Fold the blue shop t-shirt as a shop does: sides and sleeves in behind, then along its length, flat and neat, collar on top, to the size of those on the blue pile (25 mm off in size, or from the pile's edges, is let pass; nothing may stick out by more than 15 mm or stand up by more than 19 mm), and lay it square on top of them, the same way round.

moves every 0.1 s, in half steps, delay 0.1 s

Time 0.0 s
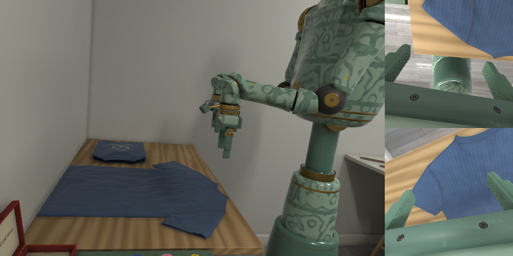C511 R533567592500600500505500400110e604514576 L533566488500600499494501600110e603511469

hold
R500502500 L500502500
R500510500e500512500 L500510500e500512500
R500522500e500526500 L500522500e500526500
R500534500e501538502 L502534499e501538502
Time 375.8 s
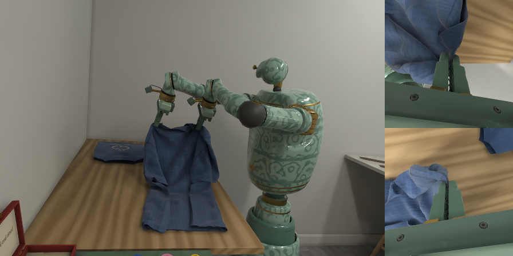C511 R466566576471594520482474595003e530529618 L512566585477589539483457589004e555532500

hold
hold
hold
hold
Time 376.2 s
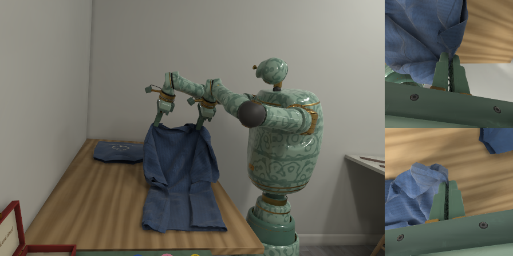C511 R466566576471594520482474595003e529529618 L512566585477589539483457589004e555532500

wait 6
R500512512497500499500 L501512513496500500500
R496526525495500499500 L499526526492500498500
R494540541492500498500 L497538539489500497500
R496548544492500498500 L499544542487500498500
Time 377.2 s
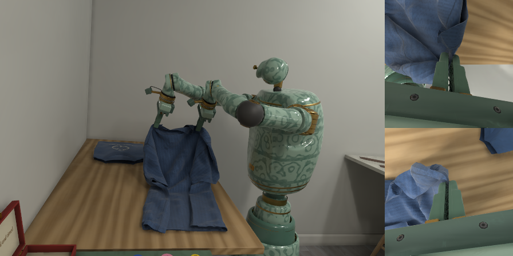C511 R465569578471594518482476595003e524533625 L512569588478590537483459590004e553532503

R499552542490500499500 L500550539486500499500
R499556538489500497500 L502556538485500497500
R499562533489500497500 L503562533485498497500
R500566528489500497500 L503564529485498497500
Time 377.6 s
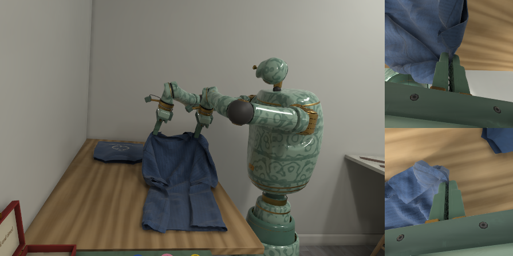C511 R464580587472596511481484597003e517545641 L512580596480594527482469593004e546534514

R503564521490498499500 L506562522485500497500
R503560517490500499500 L506558518486500499500
R504552514492500498500 L505550513488500500500
R503542510492500498500 L505542509490500499500
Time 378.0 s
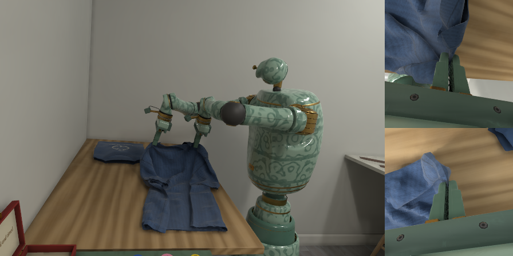C511 R464594592474596503481491598003e516555651 L512594601482597516481481596004e542537523

R503524505 L503524505
hold
hold
hold
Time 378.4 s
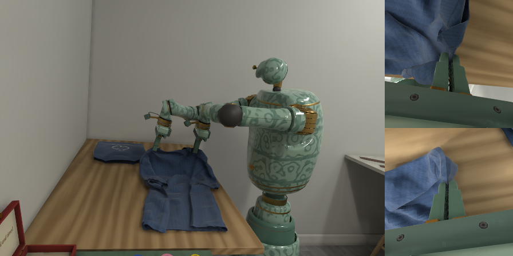C511 R465600593475597500481495598003e516560654 L512600603482598512481485597004e541539527

L502500499 B500499500
B500490500
B500477500
B499465500
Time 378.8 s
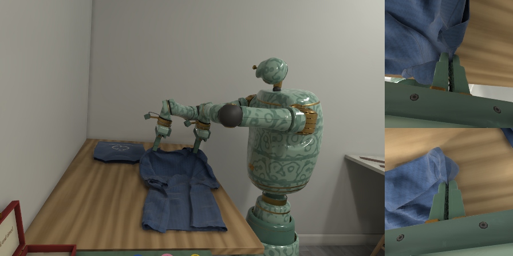C511 R464600594475597500481495598003e516559656 L512600603482598512481484597004e541539528

B499458500
B499459500
B500467501
B500481500
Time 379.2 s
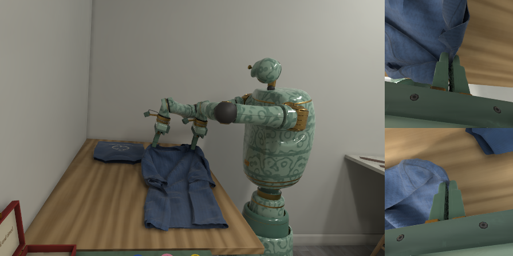C511 R461600611475597500481495598003e513559672 L509600621482598511481485597004e538539544

hold
hold
hold
L501498502
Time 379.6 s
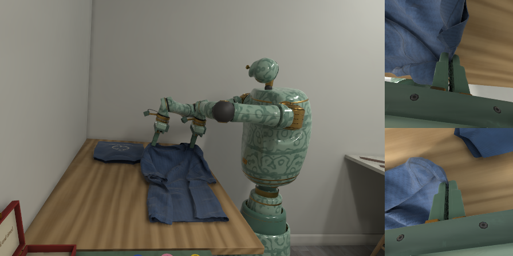C511 R460600615475597500481495598003e512559676 L508600625482598512481485597004e537539549

hold
hold
hold
hold
